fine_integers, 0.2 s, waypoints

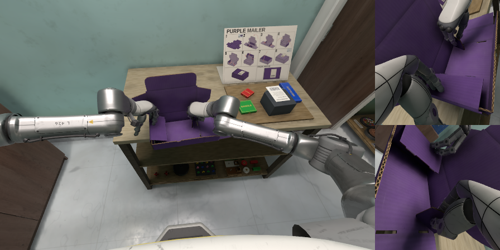R 630 -89 861, 35 0 -94, 42 89 16, 0, tips 18 46 132, 18 58 135, 7 49 68, -11 47 60. L 578 115 912, -1 4 -100, -75 66 3, 77, tips 7 20 129, 24 -64 135, 9 -81 135, -10 -81 131. Base. Head -5 52. Camera 127 -8 1477, 61 -6 -79, -9 -100 0
63027,-8920,86103,6463,27141,1146,0,1795,4554,13160,1785,5754,13535,688,4871,6804,-1089,4667,5997,57815,11517,91247,-12890,28536,598,7682,744,2034,12910,2437,-6439,13452,856,-8097,13535,-963,-8139,13112,0,0,0,-917,9146

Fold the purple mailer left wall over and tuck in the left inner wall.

63001,-8992,85348,6496,27209,1024,0,2595,7357,11658,2370,2756,11934,678,4834,6771,-1086,4738,5953,57669,11785,90717,-14980,27515,1432,7819,757,2047,12927,2410,-6914,13557,784,-7905,13536,-1032,-7453,13034,-9,12,1,-913,9145
